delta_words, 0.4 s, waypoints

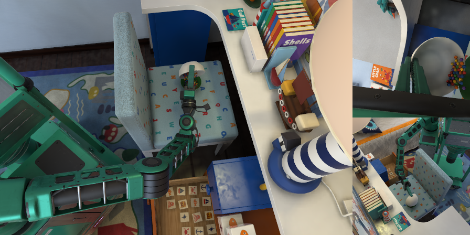R 70 897 642, 9 -15 98, 8 99 14, 5. Camera 1544, -1 92 40, 100 1 0

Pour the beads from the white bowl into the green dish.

R right 1 down 2 near 6 tipaway 3 tipleft 1 close 5
